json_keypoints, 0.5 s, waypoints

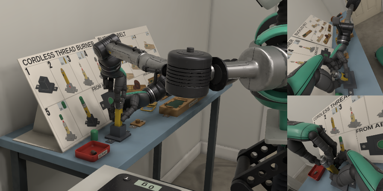R 523 132 67, 2 90 -44, 100 -3 -1, 15, tips 15 32 124, 25 62 126, 6 61 125, -10 43 56, -22 42 51. L 522 138 121, 0 1 -100, -19 98 1, 26, tips 16 -26 124, 23 -68 125, 6 -67 125, -10 -43 56, -22 -42 51. Camera 92 1262 530, 28 -91 -31, -95 -31 3
{"right": {"points": [520.6, 24.5, 119.3, 505.8, 132.8, 66.8, 540.5, 131.7, 66.4], "thumb": [14.6, 31.9, 124.0], "index": [24.6, 61.8, 125.6], "middle": [6.4, 61.4, 125.0], "ring": [-10.2, 43.1, 56.2], "little": [-21.9, 41.9, 51.1]}, "left": {"points": [522.9, 136.9, 240.5, 518.0, 160.8, 120.8, 526.7, 115.4, 120.3], "thumb": [15.6, -26.3, 124.1], "index": [23.2, -67.9, 125.0], "middle": [5.9, -67.4, 125.1], "ring": [-9.8, -42.7, 56.0], "little": [-22.1, -41.7, 51.2]}}

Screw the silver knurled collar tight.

{"right": {"points": [519.9, 24.8, 119.6, 511.9, 132.9, 67.0, 532.5, 132.4, 66.8], "thumb": [15.7, 56.9, 114.8], "index": [21.5, 45.7, 119.6], "middle": [5.9, 49.4, 119.9], "ring": [-10.6, 42.6, 55.7], "little": [-21.3, 41.0, 51.7]}, "left": {"points": [520.9, 137.4, 241.1, 497.0, 147.6, 121.1, 544.0, 125.5, 121.1], "thumb": [14.8, -23.4, 124.1], "index": [23.7, -69.6, 125.0], "middle": [5.9, -70.4, 125.1], "ring": [-9.8, -40.6, 63.5], "little": [-21.0, -39.3, 57.5]}}
